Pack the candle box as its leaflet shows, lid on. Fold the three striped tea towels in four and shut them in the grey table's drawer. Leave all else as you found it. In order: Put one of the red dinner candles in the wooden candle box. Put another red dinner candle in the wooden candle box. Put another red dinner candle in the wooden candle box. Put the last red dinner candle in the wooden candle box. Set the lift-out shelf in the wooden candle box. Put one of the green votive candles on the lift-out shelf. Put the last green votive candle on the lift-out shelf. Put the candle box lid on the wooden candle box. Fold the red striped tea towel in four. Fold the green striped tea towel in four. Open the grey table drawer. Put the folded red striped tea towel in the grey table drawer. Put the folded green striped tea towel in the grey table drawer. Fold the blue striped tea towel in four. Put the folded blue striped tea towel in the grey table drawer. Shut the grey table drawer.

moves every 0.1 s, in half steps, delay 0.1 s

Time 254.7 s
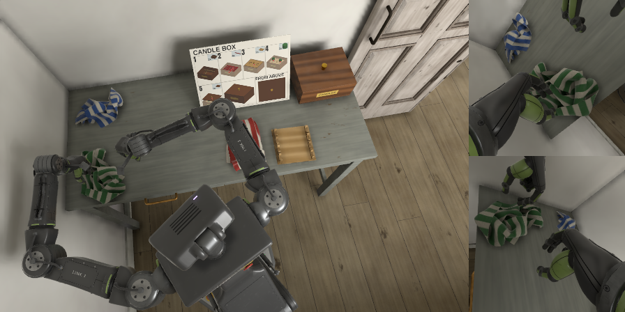C567 R387778359500600501411500547040t515519625i524574626m506574625r490540566l478540559e481720373 L341783339495591460499460409031t515475624i524430625m506429625r490460566l479461559e355732264

L502520509476518500500t500496499i500501500
L501522507476518500500t500501501i500501501m500502501r500500501
L500526503476518500500t500495500i500502500m500501500r500499500
L499532493479516501500t500501500i500499500
L497540479489510500500i500501500
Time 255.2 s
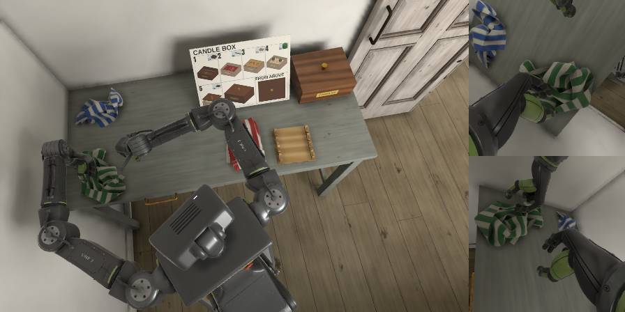C567 R387778359500600501411500547040t515519625i524574626m506574625r490540566l478540559e481720373 L340790340487580441484439422025t515472624i524432625m506432625r490460566l479461559e361734279

L496542469t500503500
L496532469i500501500e488510473
L498518480
L500508492
hold
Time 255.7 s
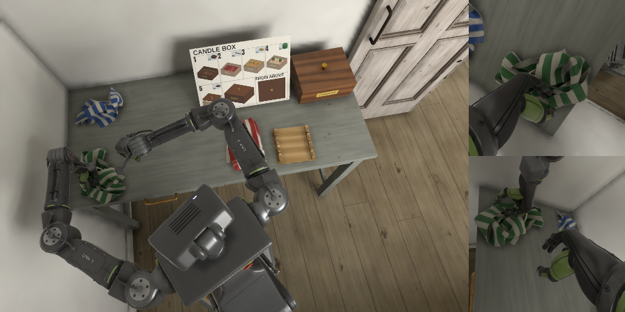C567 R386778359500600501411500546040t515519625i524574626m506574625r490540566l478540559e481720373 L339799333486578439482437424027t515474624i524433625m506432625r490459566l479461559e359737274

hold
hold
L503496500500498500500
L501498504500496500500
L497500508501494501500
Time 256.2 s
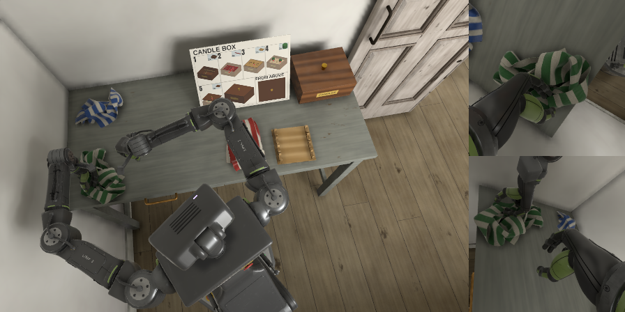C567 R387778359500600501411500547040t515519625i524574626m506574625r490540566l478540559e481720373 L339799334486578439482437424027t515474624i524433625m506432625r490459566l479461559e359737275

L495502510500492503500
L495506510499492501500
L498510507500494500500
L500512500
L503512494
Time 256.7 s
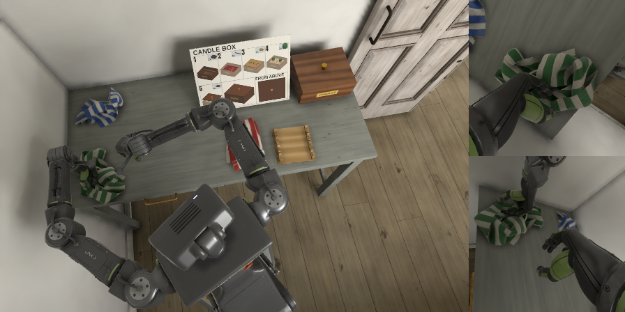C567 R387778359500600501411500547040t515519625i524574626m506574625r490540566l478540559e481720373 L337801336490578438487437423027t515474624i524433625m506432625r490459566l479461559e361739278

L505508487i500499500
L506504483
L506500480m500500501
L508500482
L506500486
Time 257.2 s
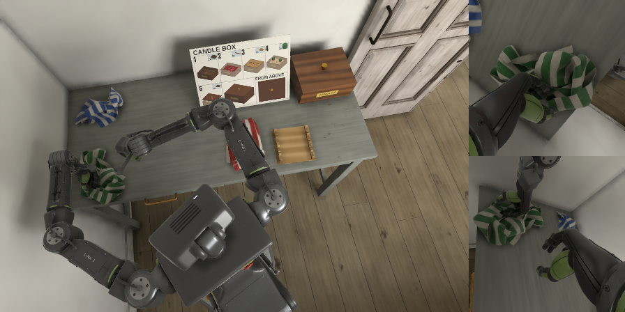C567 R387778359500600501411500547040t515519625i524574626m506574625r490540566l478540559e481720373 L338803333489578438488437423027t515474624i524433625m506432625r490459566l479461559e358740273

L505500490i500498500
hold
Li500498501
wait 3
Lm501499500
Li500501500m501500500
L504500496t500495499i500503499m500503499
L507500493t500496500i500504500m500503500
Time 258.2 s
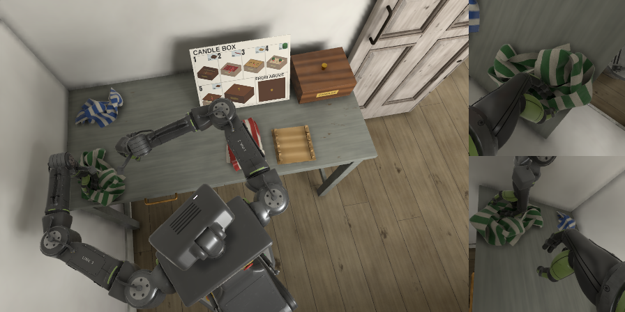C567 R387778359500600501411500547040t515519625i524574626m506574625r490540566l478540559e481720373 L338803331490578438487438423026t515474624i523433626m507433625r490459566l479461559e358740272

L506498492t500495499i500503499m500502499
L506496492t500498501i500503501m500503501
L507496493t500499500i500501500m500501500
L506498495t500493498i500504499m500504499r500500498l500500498
L506498495t500499500i500502500m500501500r500501500l500500501
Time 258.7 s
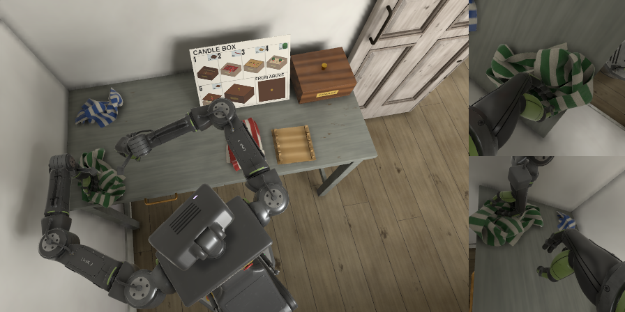C567 R387778359500600501411500547040t515519625i524574626m506574625r490540566l478540559e481720373 L339803330489578438487437423016t515469624i523438625m506437625r490459566l479461559e357740270

L506496495t500494499i500504499m500503499r500500499l500500499
L506496495t500500502i500502501m500503501r500500501l500500501
L506496495t500499501i500502500
Lt500498500i500501500m500501500
Lt501487496i499507498m499506498r500500498l500500498
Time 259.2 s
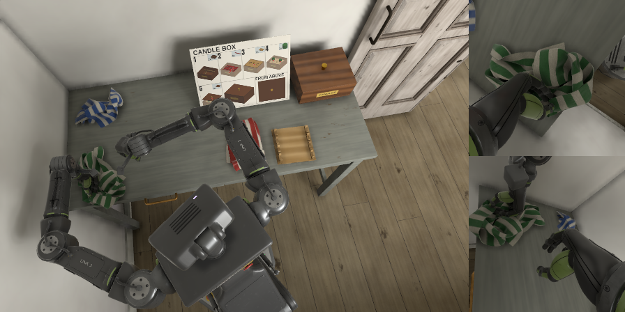C567 R387778359500600501411500547040t515519625i524574626m506574625r490540566l478540559e481720373 L340803328490578438487437423008t515465624i523442625m506442625r490460566l479461559e356740268

Lt502480492i498511496m499509495r500500497l501500497
Lt502482492m499509496
Li499508497r500500497l501499497
Lr500500497
Ll500500498
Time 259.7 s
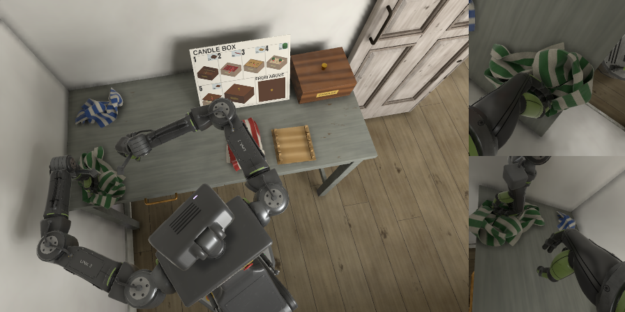C567 R387778359500600501411500547040t515519625i524574626m506574625r490540566l478540559e481720373 L340803328490578438487437423000t516454621i523447624m505448622r490460562l479460555e356740268

Lt501489495r500500497l500500498
Lm500504498l500500498
Lt501488495i498508497r500499497l500499498
Ll500499498
Lm500504499
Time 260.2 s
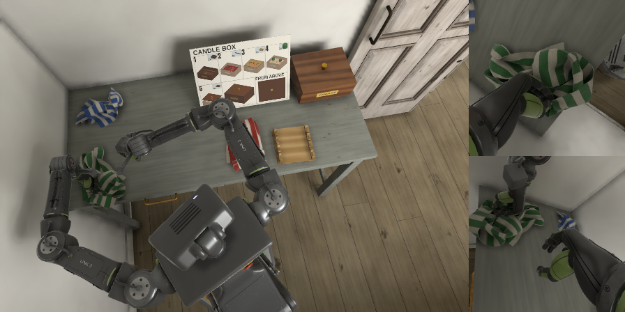C567 R387778359500600501411500547040t515519625i524574626m506574625r490540566l478540559e481720373 L340803328490578438487437423000t516454621i523447624m505449622r491459557l479459552e356740268

Lr499499499l500499499
hold
Lt501487495i498509497m500505498r499499499
Lr500498499
L503494500
L501488501t501486494i498510496m500505497
L498478507
L495470510m500506497
L494468511503498500500
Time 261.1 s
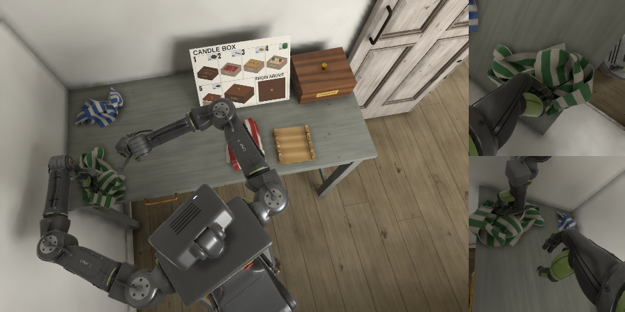C567 R387778359500600501411500547040t515519625i524574626m506574625r490540566l478540559e481720373 L339800329490578438487437423000t517454622i524447625m506450622r490457556l478458551e357738270

L492466512507496499500
L491466511516494499500
L491468508526490498500
L493472507530488497500t501485493i497510496e485490454
L491474505530488497500
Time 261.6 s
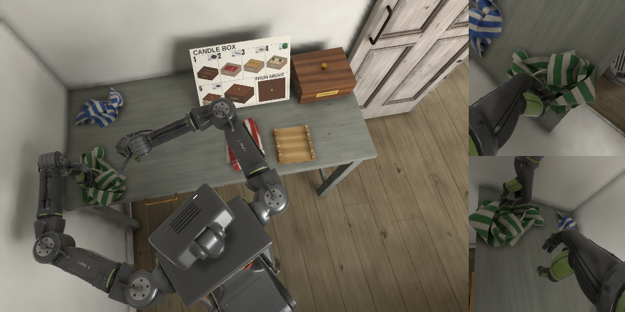C567 R387778359500600501411500547040t515519625i524574626m506574625r490540566l478540559e481720373 L337792333494586450492450414000t517454622i524447625m506450623r490457556l478458551e354735263

L493476507528490498500
L495480507523490498500
L497486503516492499500
L499490501510496499500
hold
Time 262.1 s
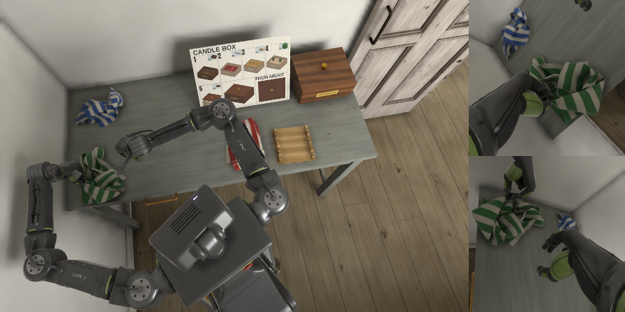C567 R387778359500600501411500547040t515519625i524574626m506574625r490540566l478540559e481720373 L334788335499595469499469405000t516454622i524447625m506450623r490457556l478458551e352735255

hold
hold
L503492503503500500500
L502488509506498500500
L502480514507496502500
L501470521508496500500
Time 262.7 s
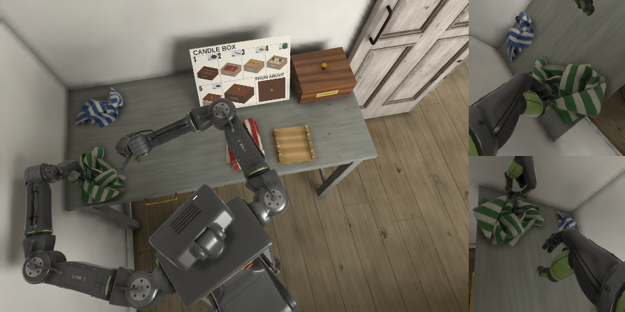C567 R387778359500600501411500547040t515519625i524574626m506574625r490540566l478540559e481720373 L334787337500596472500472404000t516454622i524447625m506450623r490457556l478458551e352735255

L499464528511494500500
L497462530514492501500
L497462530514492501500
L497462532515492502500
L500468535514494501500
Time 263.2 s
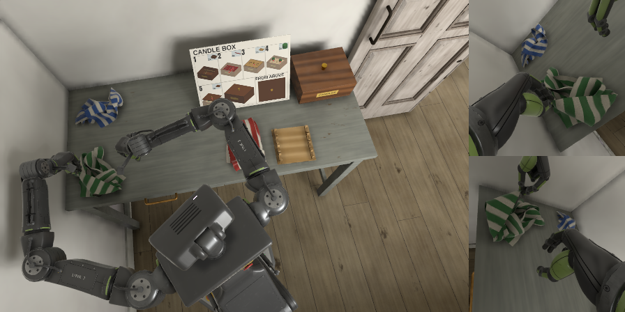C567 R387778359500600501411500547040t515519625i524574626m506574625r490540566l478540559e481720373 L333777345501599484506484401000t516454622i524447625m506450623r490457556l478458551e353733257

L503474538513494502500
L501480543513494502500
L501486545510496502500
L501492545510496502500
L502492547510494502500
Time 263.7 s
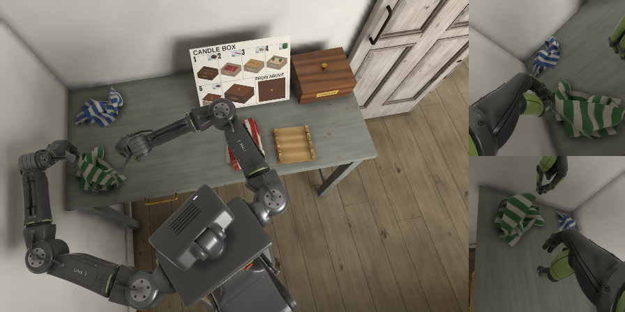C567 R387778359500600501411500547040t515519625i524574626m506574625r490540566l478540559e481720373 L332772358500600495511495401000t516454622i524447625m506450623r490457556l478458551e355733265

L502492547510494502500
L504492548510494502500
L502494547510496502500e515494540
L502494547510496502500
L503492541510494502500
